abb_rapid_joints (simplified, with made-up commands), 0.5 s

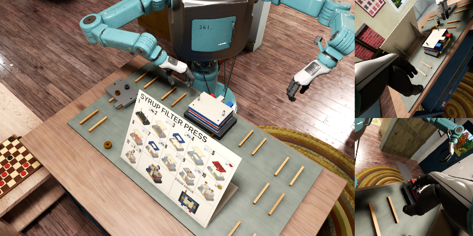R joints 76 69 -62 126 97 -57 -23, 434 -182 126, 7 8 -99, 27 96 10, 54, tips 15 15 125, 24 84 126, 6 84 126. L joints 104 42 -74 71 107 -76 -37, 620 219 210, 0 0 -100, -41 91 0, 34, tips 15 -22 124, 21 -71 125, 4 -71 125. Torso joints 204. Base. Camera 1297 -248 1012, -61 3 -79, 10 99 -3
T_ROB_R: MoveAbsJ [76.4,68.6,-61.8,126.5,97.3,-57.4,-22.9], v10, fine, tool0;
T_ROB_R: g_MoveTo 53.5;
T_ROB_R: Set_thumb [15.3,15.4,124.5];
T_ROB_R: Set_index [23.7,83.5,125.7];
T_ROB_R: Set_middle [5.9,84.3,125.6];
T_ROB_L: MoveAbsJ [103.6,42.3,-74.2,71.3,107.3,-75.8,-36.8], v10, fine, tool0;
T_ROB_L: g_MoveTo 33.9;
T_ROB_L: Set_thumb [15.3,-22.3,124.2];
T_ROB_L: Set_index [21.2,-71.2,125.3];
T_ROB_L: Set_middle [4.0,-71.2,124.8];
Set_torso [204.1];
Set_base [0.0,0.0,0.0];

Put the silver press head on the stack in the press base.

T_ROB_R: MoveAbsJ [66.7,79.7,-56.1,101.7,131.3,-82.5,-85.2], v300, fine, tool0;
T_ROB_R: g_MoveTo 50.5;
T_ROB_R: Set_thumb [15.1,13.6,124.5];
T_ROB_R: Set_index [23.7,79.9,125.6];
T_ROB_R: Set_middle [5.9,79.4,125.6];
T_ROB_L: MoveAbsJ [103.6,42.2,-74.2,71.2,107.2,-75.8,-36.8], v10, fine, tool0;
T_ROB_L: g_MoveTo 34.0;
T_ROB_L: Set_thumb [15.4,-22.0,124.2];
T_ROB_L: Set_index [21.2,-71.3,125.2];
T_ROB_L: Set_middle [4.1,-70.7,124.7];
